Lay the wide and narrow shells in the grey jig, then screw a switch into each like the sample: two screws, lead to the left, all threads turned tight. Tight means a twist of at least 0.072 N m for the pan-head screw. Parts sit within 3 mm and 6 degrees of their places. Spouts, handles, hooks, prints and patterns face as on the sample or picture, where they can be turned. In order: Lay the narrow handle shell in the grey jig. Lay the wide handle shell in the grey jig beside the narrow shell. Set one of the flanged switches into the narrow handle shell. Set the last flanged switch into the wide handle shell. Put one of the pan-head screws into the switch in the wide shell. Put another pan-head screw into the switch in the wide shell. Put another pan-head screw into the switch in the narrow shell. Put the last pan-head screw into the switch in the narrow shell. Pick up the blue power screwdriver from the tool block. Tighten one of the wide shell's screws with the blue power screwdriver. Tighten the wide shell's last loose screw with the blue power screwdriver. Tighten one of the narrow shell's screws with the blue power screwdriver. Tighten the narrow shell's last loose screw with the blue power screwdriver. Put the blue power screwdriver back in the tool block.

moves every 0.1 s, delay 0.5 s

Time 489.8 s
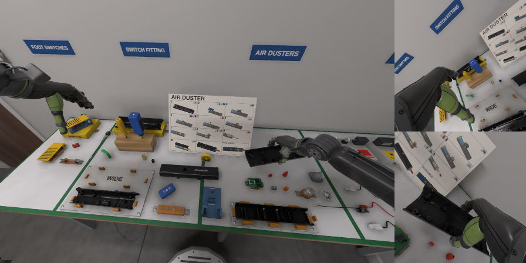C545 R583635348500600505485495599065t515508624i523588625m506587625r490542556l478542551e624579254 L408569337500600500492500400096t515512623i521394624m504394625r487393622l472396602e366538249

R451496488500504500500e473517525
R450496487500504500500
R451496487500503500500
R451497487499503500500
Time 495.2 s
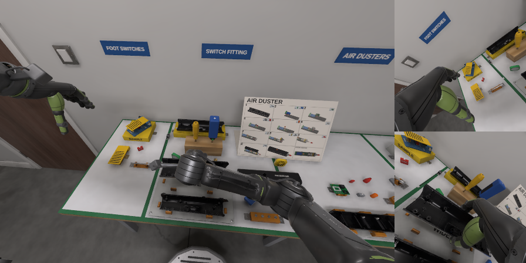C545 R493630326502600503510497599065t515508624i523588625m506587625r490542556l478542551e563606289 L409569336500600500492500400096t515512623i521394624m504394625r487393622l472396602e367537249

R503514499
R502508499
Ri501494500r500501499
R500499499
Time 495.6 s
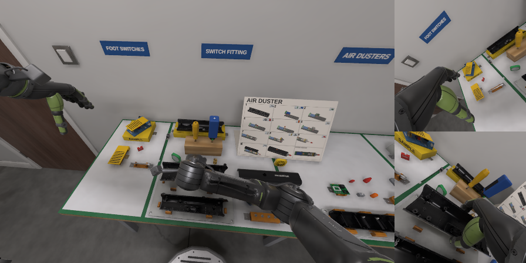C545 R493636326502600503509497599065t515508624i523588625m506587625r490542556l478542551e564608287 L408569337500600500492500400096t515512623i521394624m504394625r487393622l472396602e367538249

hold
hold
hold
hold
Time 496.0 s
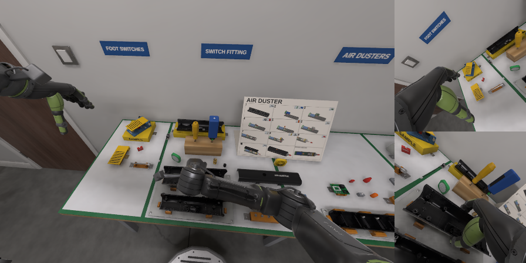C545 R493643325502600503509497600065t515508624i523588625m506587625r490542556l478542551e565610284 L409569337500600500492500400096t515512623i521394624m504394625r487393622l472396602e367537249

R502498499
hold
hold
Rt502515499i499494501
hold
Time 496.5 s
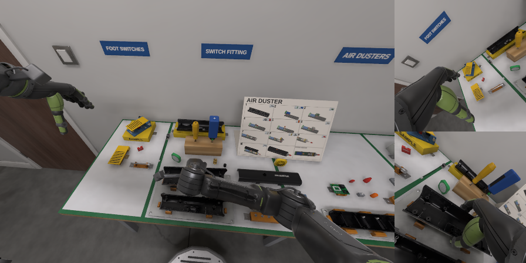C545 R493643325502600503509497600065t515508624i525588625m506587625r490543556l478542551e565610284 L409569337500600500492500400096t515512623i521394624m504394625r487393622l472396602e367537249

R501502499500501502500
R501507500500502504500
R502510500500502504500
R502509499
R501509499500501501500e501501499
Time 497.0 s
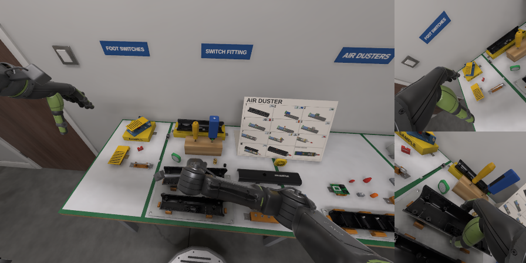C545 R494642325502600503509497600065t515508624i525588625m506587625r490543556l478542551e565610284 L409569337500600500492500400096t515512623i521394624m504394625r487393622l472396602e367537249

R500508499
R501508499
R501508499
R501506499
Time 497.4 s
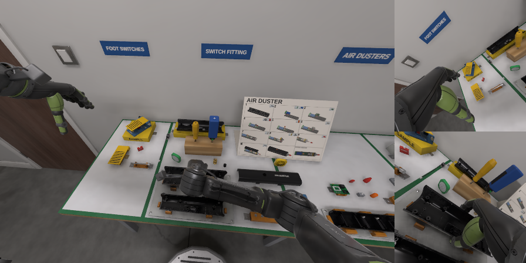C545 R494645325498600503511497599065t516508624i524589625m506586625r490543556l478542551e566612282 L409569337500600500492500400096t515512623i521394624m504394625r487393622l472396602e367537249

hold
hold
hold
hold
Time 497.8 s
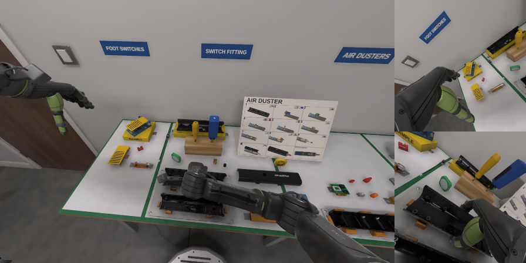C545 R493649325497600503512498599065t516508624i524589625m506586625r490543556l478542551e567612281 L409569337500600500492500400096t515512623i521394624m504394625r487393622l472396602e367537249

Rt501508500i500496500m500496500
Rt501500500i500499500m500499500
Rt500498500i500502500m500502500
Rt500496500i500504500m500504500
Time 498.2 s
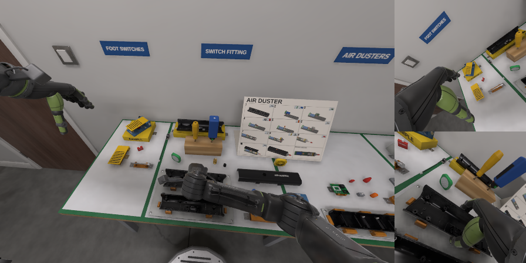C545 R494651325497600503512498599065t515508624i524588625m506586625r490543556l478542551e567613281 L408569337500600500492500400096t515512623i521394624m504394625r487393622l472396602e367537249

Rt500489500i500511500m500511500r500499502l500499501
Rt500489500i500511500m500510500r500498506l501497503
Rt500494500i499504500r500499504l500499504
Rr500497504l500499503
Rr500498504l500501504
Rl501499504
Rl501499504
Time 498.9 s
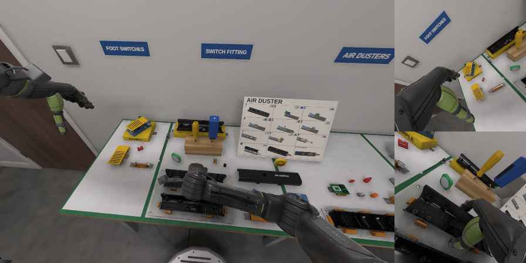C545 R494651325497600503512498599077t515501624i524595626m506592625r490543556l478542551e567613280 L409569337500600500492500400096t515512623i521394624m504394625r487393622l472396602e367537249

Rr500500502
hold
R501494499r500501501
R501485499r500501501
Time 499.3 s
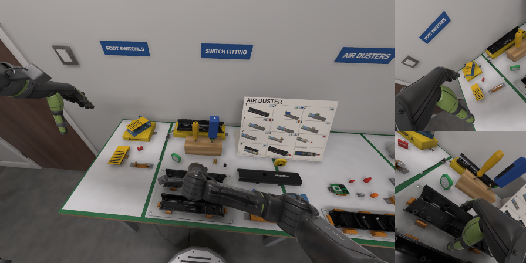C545 R494651325497600503512498599089t515495624i523599626m506598625r490539563l478540557e567613280 L409569337500600500492500400096t515512623i521394624m504394625r487393622l472396602e367537249

R501476499
R500472500
R500472499e496490511
R501474499
R501481499
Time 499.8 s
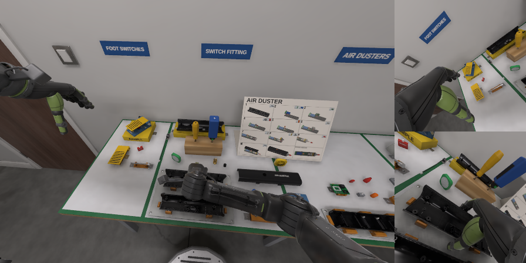C545 R494651325497600503512498599089t515495624i523599626m506598625r490539565l479539560e567613281 L409569337500600500492500400096t515512623i521394624m504394625r487393622l472396602e367537249

R501491499
hold
R501499499
hold
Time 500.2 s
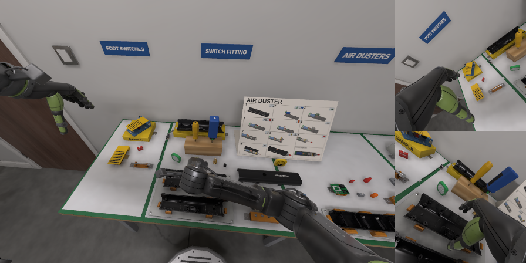C545 R493640325497600503512498599089t515495624i523599626m506598625r490540566l479539560e566610284 L409569337500600500492500400096t515512623i521394624m504394625r487393622l472396602e367537249

hold
hold
Li499500500m500507500r500502500
Li497500500m500533494r500520501l501508504
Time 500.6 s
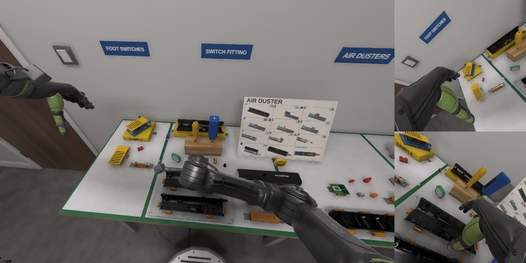C545 R494635325497600503512498599089t515495624i523599626m506598625r490540566l479539560e565608286 L409569337500600500492500400096t515512623i521394624m504394625r487393622l472396602e367537249

Li495500500m501555473r501551487l503537506
Lm502549457r502561457l507561486
Li497500500m502525462r502539448l506551460
Lm501507480r502513465l504524457
Lm500502493r501501489l500504474
Lm500501495r500500498l500499489
R503499499 Lm500500496r500500496
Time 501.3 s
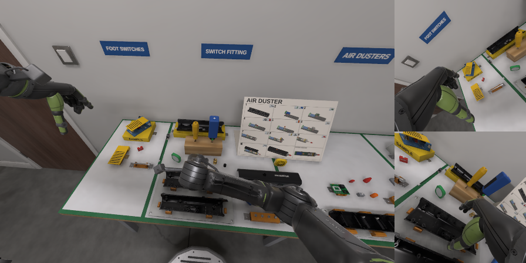C545 R494635325497600503512498599089t515495624i523599626m506598625r490540566l479539560e565609286 L409569337500600500492500400078t515512623i517395624m505442608r488435615l474423609e367537249

R511497499
R522496499
R533495498
R541494498
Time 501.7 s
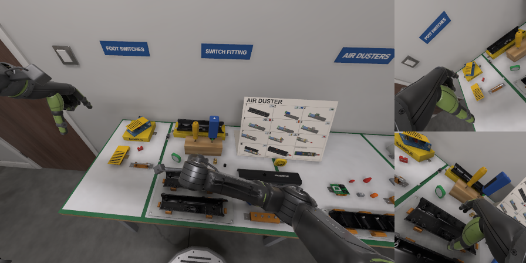C545 R494635325497600503512498599089t515495624i523599626m506598625r490540566l479539560e565609286 L409569337500600500492500400071t515512623i515395624m506457578r490460570l479462563e367537249

R547493498500500499500e541491490
R550493498e544488487
R550492498e544487483
R550493498499500500500e544485479
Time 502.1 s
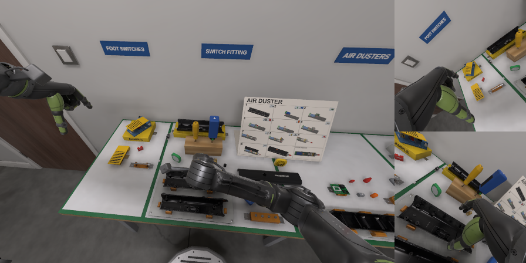C545 R500634325497600503512498599089t515495624i523599626m506598625r490540566l479539560e570608285 L409569337500600500492500400072t515512623i515395624m506456574r490460567l479461560e367537249

R550493498
R551493498499500499500
R551493498
R551492498
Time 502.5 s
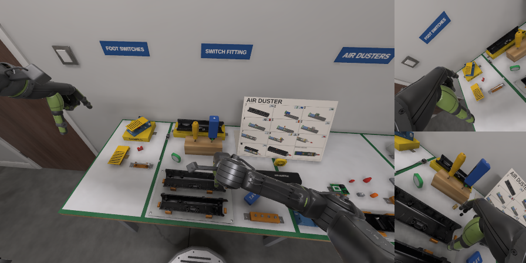C545 R517632325498600503512498599089t515495624i523599626m506598625r490540566l479539560e587605279 L408569337500600500492500400072t515512623i515395624m506456574r490460567l479461560e367537249

R551492498
R550492498500500499500e532466467
R550493498e528464467
R549492499e523464468
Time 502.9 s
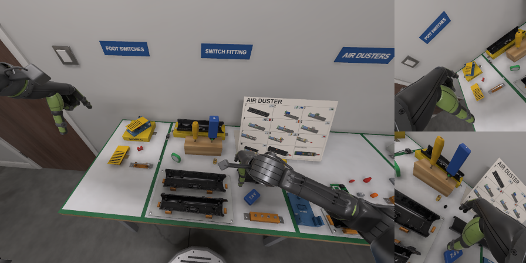C545 R542629324499600501512499599089t515495624i523599626m506598625r490540566l479539560e606598268 L408569337500600500492500400072t515512623i515395624m506456574r490460566l479461560e367538249

R544494498
R538494498
R529495498
R520496499500500499500
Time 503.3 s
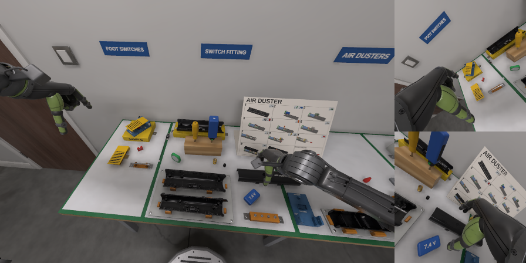C545 R564626324499600501512499599089t515495624i523599626m506598625r490540566l479539560e621585254 L408569337500600500492500400072t515512623i515395624m506456574r490460566l479461560e366538249

R510498499
hold
R501499499
hold
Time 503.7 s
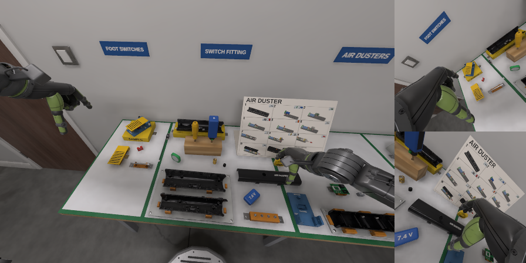C545 R582624323499600501512499599089t515495624i523599626m506598625r490540566l479539560e629571241 L408569337500600500492500400072t515512623i515395624m506456574r490460566l479461560e366537249

hold
hold
R499500499
hold
hold
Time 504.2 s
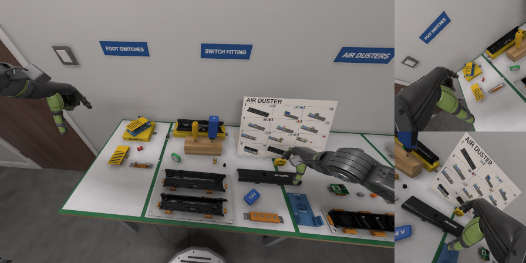C545 R585623323500600500512500599089t515495624i523599626m506598625r490540566l479539560e631567238 L408569337500600500492500400072t515512623i515395624m506456574r490460566l479461560e366537249

hold
L500499499
L497500500501499499500
L491502503501497498500
L484505507501495496500
L479509510502493494500e497520499
L476515512502492493500e497528500
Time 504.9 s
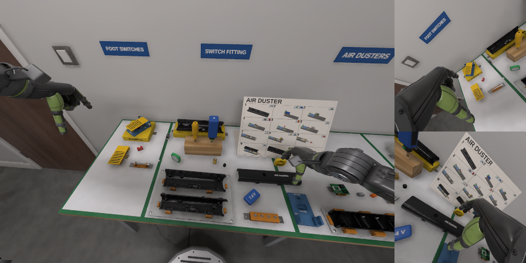C545 R585623323500600500512500599089t515495624i523599626m506598625r490540566l479539560e631567238 L408569337500600500492500400072t515512623i515395624m506456574r490460566l479461560e366537249

L476520515502491493500e497535503
L477527517501491492500e500540507
L482533522500492492500e504544513
L491539525499493492500e508544519
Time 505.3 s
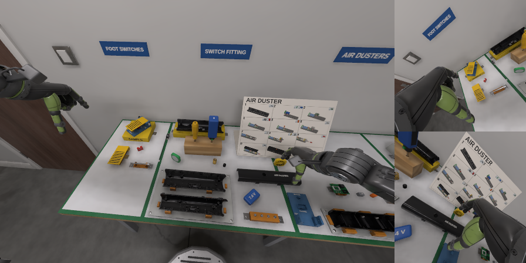C545 R585623323500600500512500599089t515495624i523599626m506598625r490540566l479539560e630567238 L404570339503600501496501400072t515512623i515395624m506456574r490460566l479461560e366542249

R501498500500500500500 L501541530499495493500
L513545533498497494500
L527543536497499496500e524537538
L539539539497502498500e528528543
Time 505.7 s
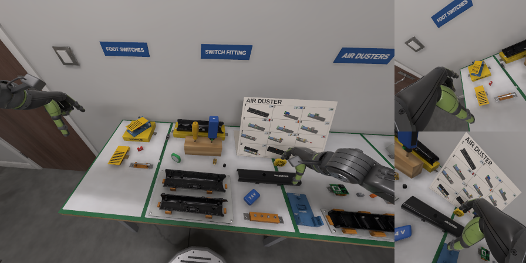C545 R585623323500600500512500599089t515495624i523599626m506598625r490540566l479539560e631567238 L394581347517598505511503401072t515512623i515395624m506456574r490460566l479461560e365556251

L548532540498505501500e532521545
L555524538499506503500e536515546
L560516536499507505500e539508546
L560508533500508508500e539500543
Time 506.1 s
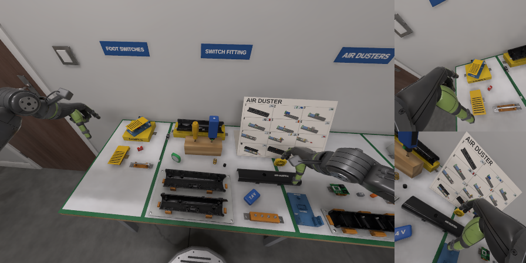C545 R585623323500600500512500599089t515495624i523599626m506598625r490540566l479539560e631568238 L396600361527596503517498402072t515512623i515395624m506456574r490460566l479461560e371575262

L557501529502508509500e538495539
L553495525503508510500e537492534
L546491520503507510500e533489528
L538490516504506509500e529489523
